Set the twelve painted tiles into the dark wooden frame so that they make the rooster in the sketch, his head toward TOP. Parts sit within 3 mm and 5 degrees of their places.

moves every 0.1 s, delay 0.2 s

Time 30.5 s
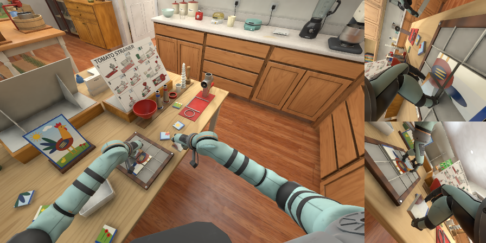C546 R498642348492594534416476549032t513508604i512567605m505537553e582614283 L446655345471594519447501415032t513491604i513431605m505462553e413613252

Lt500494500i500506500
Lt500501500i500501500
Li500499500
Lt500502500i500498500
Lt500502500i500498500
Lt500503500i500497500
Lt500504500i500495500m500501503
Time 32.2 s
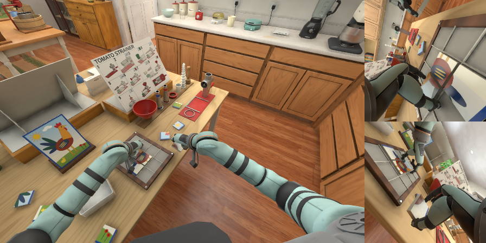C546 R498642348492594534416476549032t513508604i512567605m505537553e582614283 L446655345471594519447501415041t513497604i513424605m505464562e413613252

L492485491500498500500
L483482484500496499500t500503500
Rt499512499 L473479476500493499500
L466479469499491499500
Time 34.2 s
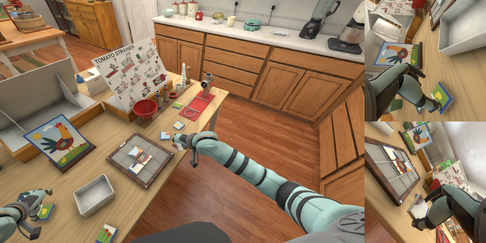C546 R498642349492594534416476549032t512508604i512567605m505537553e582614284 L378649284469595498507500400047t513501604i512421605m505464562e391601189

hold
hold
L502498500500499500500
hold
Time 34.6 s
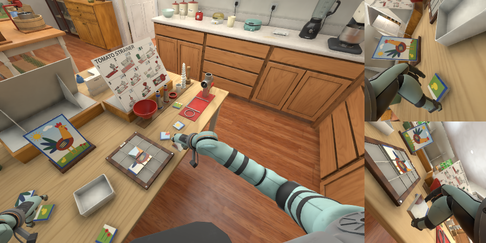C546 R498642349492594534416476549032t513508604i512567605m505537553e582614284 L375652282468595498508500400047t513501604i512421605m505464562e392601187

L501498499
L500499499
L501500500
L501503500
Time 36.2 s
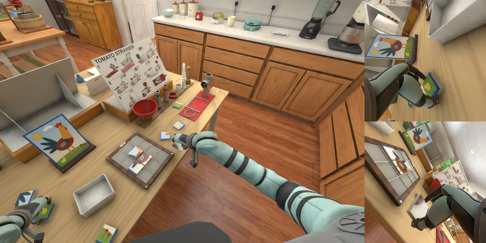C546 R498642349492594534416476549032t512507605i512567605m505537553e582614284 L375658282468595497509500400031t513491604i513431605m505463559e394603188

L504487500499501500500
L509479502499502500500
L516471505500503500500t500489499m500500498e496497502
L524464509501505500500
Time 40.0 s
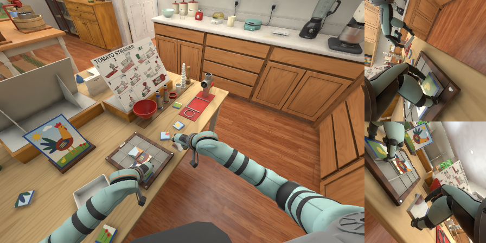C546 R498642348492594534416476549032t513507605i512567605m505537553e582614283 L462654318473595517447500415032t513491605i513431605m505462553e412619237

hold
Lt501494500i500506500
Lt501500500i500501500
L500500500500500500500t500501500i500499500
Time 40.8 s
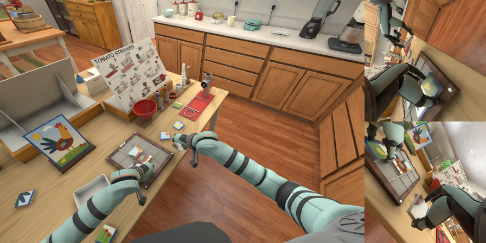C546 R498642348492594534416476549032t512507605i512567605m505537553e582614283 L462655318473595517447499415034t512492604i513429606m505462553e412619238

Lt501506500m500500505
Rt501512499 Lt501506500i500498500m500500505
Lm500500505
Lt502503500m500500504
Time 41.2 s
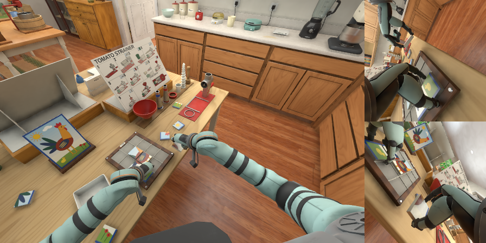C546 R498642348492594534416476549032t512507605i512567605m505537553e582614283 L462655318473595517447500415040t512496604i513425606m505463556e412619238

Lm500500503
Lm500500502
Lt502500500
R496498499500501499500 L500497499t501499500
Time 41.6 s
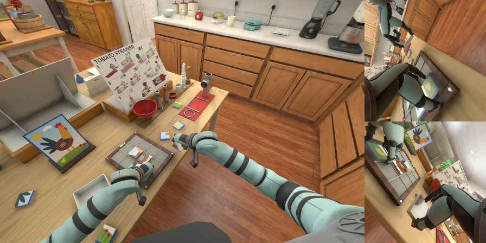C546 R498642348492594534416476549032t512507605i512567605m505537553e582614283 L462655318473595517447499415044t512500604i513424606m505463561e412619238

R489497500500501498500 L500493498t501498500
R478496500500501495500 L498489495499503500500t500502500i500496500
R465497500499501492500 L494486488498507499500t499502500
R453500501499502490500 L489484478498514498500
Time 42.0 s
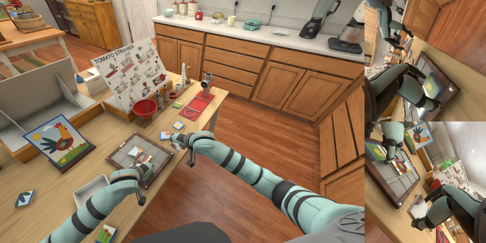C546 R495642349495594533416478550032t512507605i512567605m505537553e579614284 L462653318473595517446499416043t514499604i513424606m505463562e412619238

R445504502499502488500 L483483467497523498500
R448508501499502489500e446486521 L478485457496530497500
R459512500499501491500e458483517 L476488451496534497500
R474512500500501494500e470489508 L476492448498536498500
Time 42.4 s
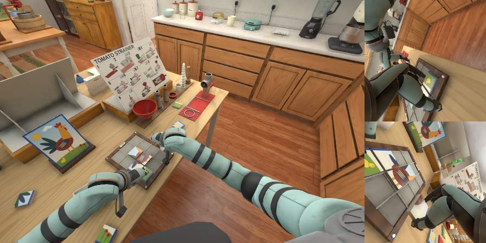C546 R475644349511594531415492552032t512507605i512567605m505537553e558614290 L457647307480596520426498433047t513501604i513421606m505463562e399613234

R487508499 L476498447499537498500
R497504499500500500500 L477504447499537498500
R500501499500500500500 L477508450501535499500
L479510457502531499500
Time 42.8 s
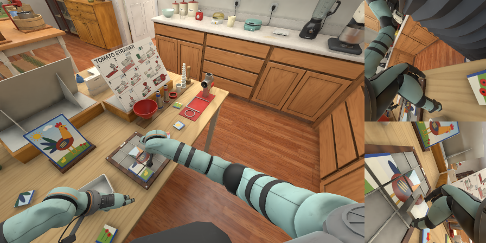C546 R465649350519593531415499553032t512507605i512567605m505537553e545609295 L447645284495597525402499482047t513501604i513420606m505463562e378591223

L483511465502525499500
L489511476501517500500
L495508487500509500500
Rt502513499 L499504494500504500500
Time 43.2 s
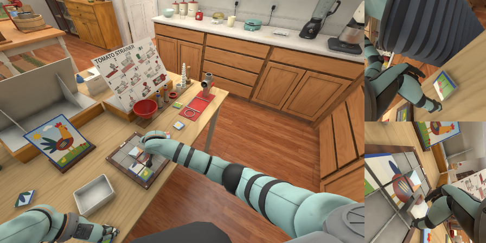C546 R465649350519593531415499553032t512507605i512567605m505537553e544609295 L439650267507596528403500523047t513501604i513420606m505463562e371576216

hold
hold
hold
R501499499 L501500499
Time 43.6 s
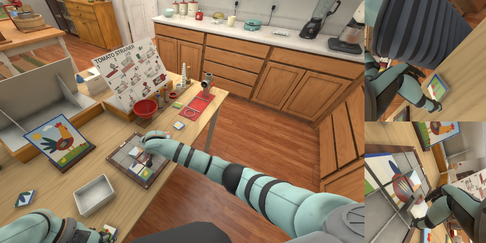C546 R465649350519593531415499553032t513508605i512567605m505537553e544609295 L438652265509596528404500529047t513501604i513420606m505463562e370576214

R501501500 L501503500
R502504500500499500500 L501505500
R502505499 L501507499t500497500i500502500
R502506499 L501508499t500491500i500507500
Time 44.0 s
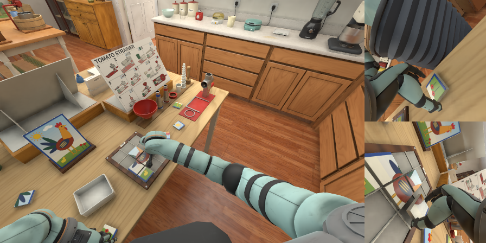C546 R465650350519593531415499553032t513508605i512567605m505537553e544609295 L438653265508596528404500529047t513501604i513420606m505463562e371576215

R501506500 L501508499t500488500i500511500
R501505500t499512499 L501505499t500489500i500510500
R501503499 L501503500t500498500i500501500
R501501499 Lt500497500i500503500m500500499
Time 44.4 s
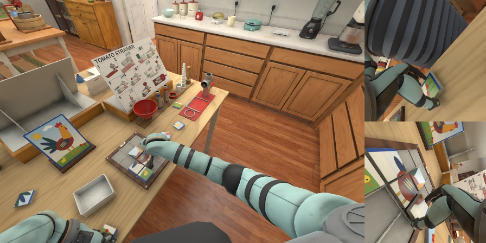C546 R465653350519593531415500553032t513508605i512567605m505537553e544609295 L438657265509596528404500529034t513492604i513429606m505463562e372579214

R501500499 Lt501492500i501508500m500500497
hold
Lt501489499i501511499m500500497
L501499499i501511499m500500497
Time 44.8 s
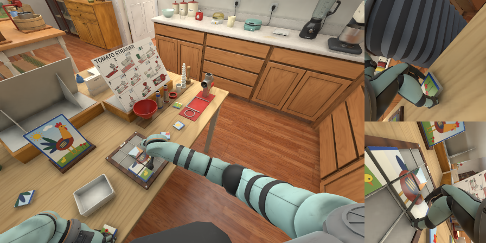C546 R465655350519593531415500553032t512508605i512567605m505537553e544609294 L438658265508596528404500529032t513491605i513430606m505463560e372580215

hold
Lt501489499m500500497
hold
Rt501506500i501494500
Rt500499500i500499500 Lm500500498
Ri500501500
Rt500499500i500502500
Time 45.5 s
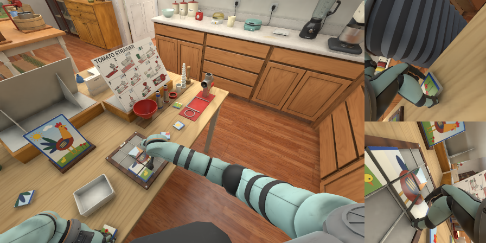C546 R465655350519593531415500553032t512507605i513567605m505537553e544610294 L438658265508596528404500529031t513490605i513430606m505463555e372580214

Rt500498500i500502500 Lm500499498
Rt500497500i500503500
Rt500496500i500506500m500499503
Rt500498500m500500505
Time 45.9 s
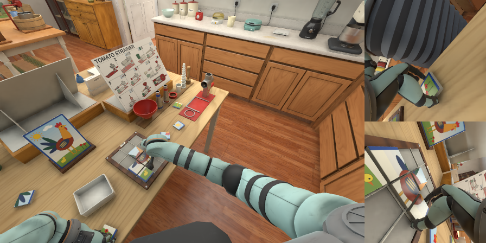C546 R465655350519593531415500553035t512505605i513569605m505537553e544610294 L438658265508596528404500529031t513490605i513430606m505463554e372580214

Rm500500505
Rm500500505
Rt500501500m500500504 L501497499
Rm500500503 L501494500
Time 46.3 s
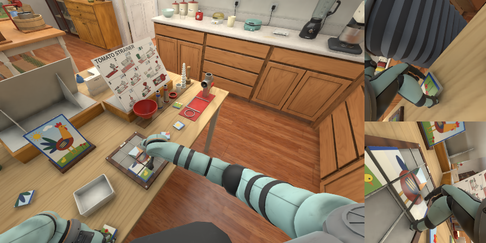C546 R465655350519593531415500553041t512502605i513575605m505537557e544609294 L438658265508596528404500529032t513490605i513430606m505462552e372580214

Rm500500502 L504487504500499500500
L507480510499496500500
R502497500 L512473519499490500500e499498509
R502495500 L517468529498485500500e501502516
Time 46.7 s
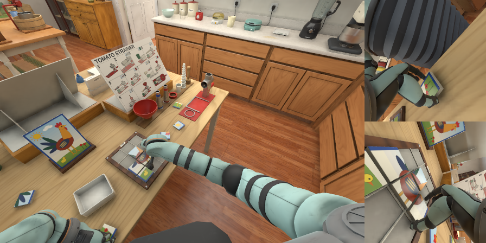C546 R465655350519593531415500553040t512503605i513575605m505537562e544610294 L439655266508596528404500528032t513490605i513430606m505462552e372579215

R504489498t500496500i500504500 L522468538498482500500e505509526
R510483495500499501500 L526472545498478500500
R519479491500498503500e525503502 L528480549498475500500
R529475487500498504500e537504500 L530487552498474500500
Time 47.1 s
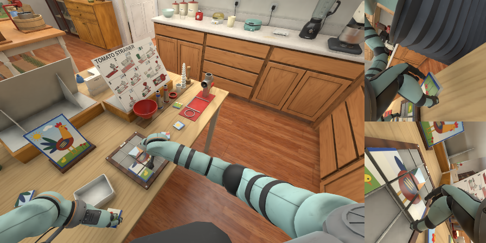C546 R466652350519593531415500552041t512503605i513576605m505537562e545610295 L445643278502597526400500508032t513490605i513430606m505462552e372580223

R538474483500498505500e544506495 L531492554499473500500
R545474480500497505500 L532496555501472501500
R548474479500496505500 L531500555502472502500
R548473479500497506500 L531503554502473502500
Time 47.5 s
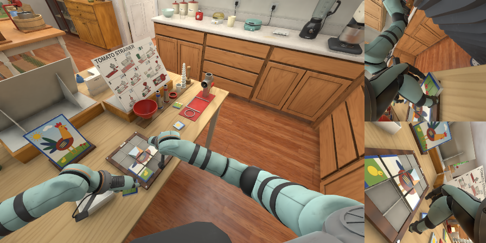C546 R477643345512594532414494550046t512499605i512579605m505537562e560612293 L457638301493597521405500470032t513490605i513430606m505462552e382591240

R548473479500497506500 L530508553503474502500
R548474479500497506500 L528514550504474502500
R544476480500497505500 L525518543504478502500
R539478482500497505500 L520518533503483502500
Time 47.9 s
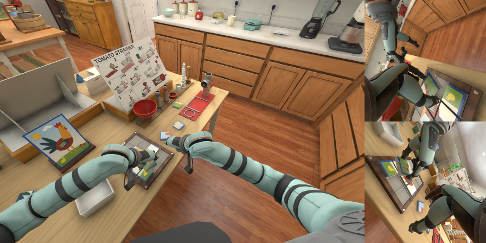C546 R497631336502594533412486545046t512499605i513579605m505537562e583611287 L469640325482597518425498434032t513490605i513430606m505462552e402603258

R530482485500497504500 L513516522503488501500
R520488489 L506511510503494501500
R510493494 L500507503
R502496497500500500500 L499503500500499500500
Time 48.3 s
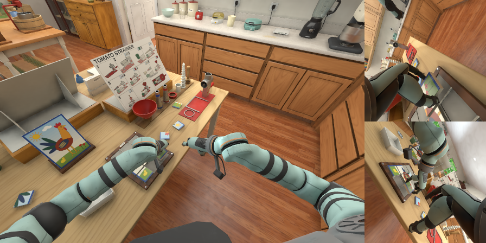C546 R513622328493594534411479541046t512499605i513579605m505537562e603604279 L477647341476596515445499416032t513490605i513430606m505462552e420607266

hold
R500499499
hold
hold
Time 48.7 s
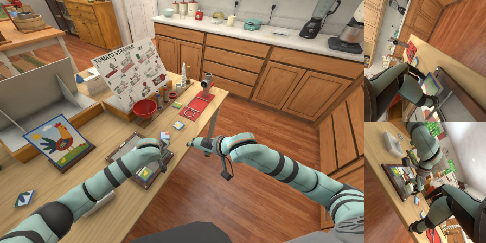C546 R516620327492594533411478540046t512499605i513579605m505537562e606602277 L478649342475596515447500415032t513490605i513430606m505462552e422608266

hold
L498499498
R498499499
hold
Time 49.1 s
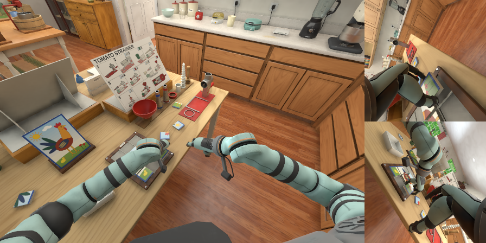C546 R516621327492594533411478541046t512499605i513579605m505537562e606602277 L478649342475596515447500415032t513490605i513430606m505462552e422608266

hold
hold
L499500499501500500500
L499502499501500499500
L498505498501500499500
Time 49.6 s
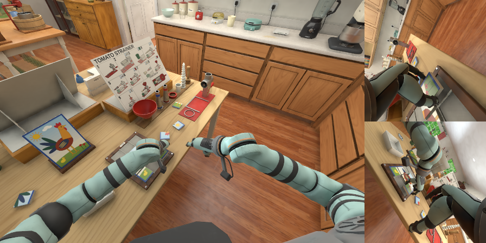C546 R516621327492594533411478541046t512499605i513579605m505537562e606602277 L477649342475596515447500415032t513490605i513430606m505462552e422608266

L498507498502500499500
L499507499
L499506499
L499503499
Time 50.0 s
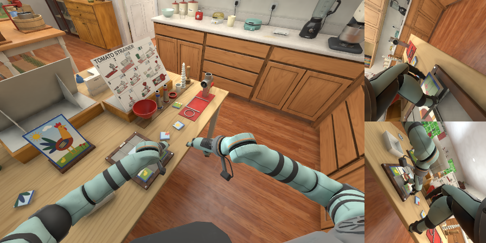C546 R516621327492594533411478541046t512499605i513579605m505537562e606602277 L477652342476595517447502415032t513490605i513430606m505462552e421609264

L500501499
hold
hold
hold
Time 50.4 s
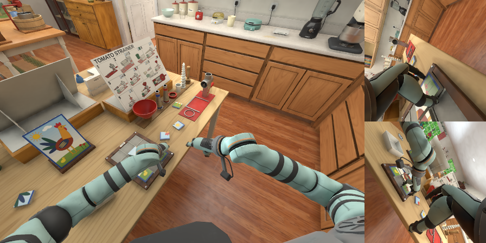C546 R516621327492594533411478541046t512499605i513579605m505537562e606602277 L477654342476595518447502415032t513490605i513431606m505462552e422609264

L499499499t500494500i500506500
Lt500501500i500501500
Li500499500
Lt500501500i500498500
Lt500501500i500497500
Lt500502500i500497500
Lt500505500i500495500m500501504
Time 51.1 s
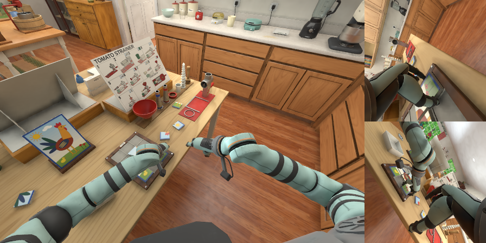C546 R516621327492594533411478541046t512499605i513579605m505537562e606602278 L477654342476595518447502415034t513492605i513429606m505462552e421609264

Lt500504500i500494500m500502506
Lm500501507
Li500499500m500500505
Li500502500m500500504
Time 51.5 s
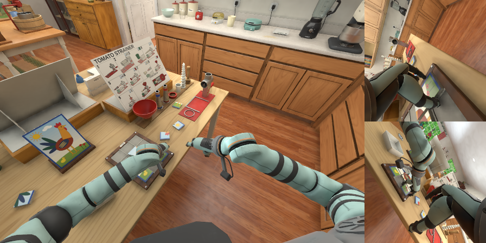C546 R516621327492594533411478541046t512499605i513579605m505537562e606602277 L477655342476595518447502415040t513496605i513424606m505463556e422609264

hold
Lm500500502
hold
L499497499
L499494498
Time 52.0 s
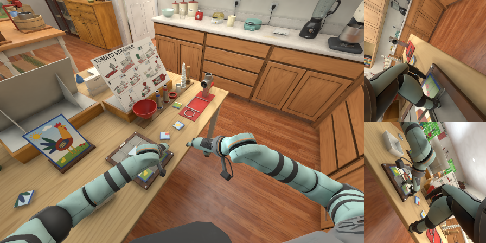C546 R516621327492594533411478541046t512499605i513579605m505537562e606602277 L477654342476595518447502415041t513497605i513424606m505464562e422609264

L497488495501500499500t500504500i500496500
L492481491501501499500
L484476484502502498500
L475471476503502497500
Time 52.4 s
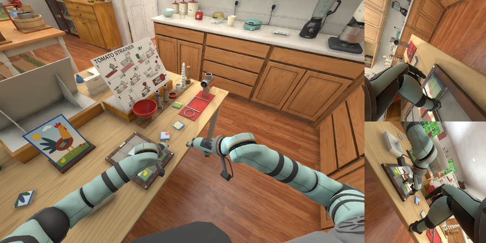C546 R516621327492594533411478541046t512499605i513579605m505537562e606602277 L476651341477596518447503415044t513499605i513422606m505464562e420609263

R499498498500500500500 L467469470503503496500
L463469465504503496500
L462468463504503496500
L461468463504503496500
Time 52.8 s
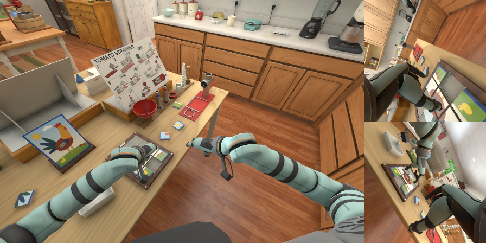C546 R516621327492594533411478541046t512499605i513579605m505537562e606602277 L465639330482595524444510418047t513501605i513420606m505464562e407609255

L463470465504503496500
L468474469503503496500
L475479476502503497500
L484486484502502499500
